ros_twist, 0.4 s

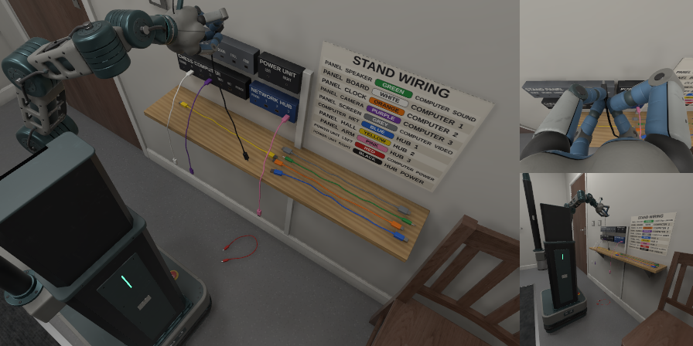R -119 -535 1212, 2 -89 -45, -71 30 -63, 8, tips 0 -13 158, 21 0 124, 0 13 160, -16 0 159. Base. Camera -701 50 1693, 36 -49 -80, -80 -60 0

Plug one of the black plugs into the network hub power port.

twist: {linear: {x: -0.019, y: 0.029, z: 0.005}, angular: {x: 0.01, y: 0.00, z: 0.00}}
gripper: {position: 0.000}
thumb: {thumb_x: 0.000, thumb_y: 0.000, thumb_z: 0.000}
index: {index_x: 0.000, index_y: 0.000, index_z: 0.000}
middle: {middle_x: 0.000, middle_y: 0.000, middle_z: 0.000}
ring: {ring_x: 0.000, ring_y: 0.000, ring_z: 0.000}
cmd_vel: {linear: {x: 0.000, y: 0.000}, angular: {z: 0.000}}
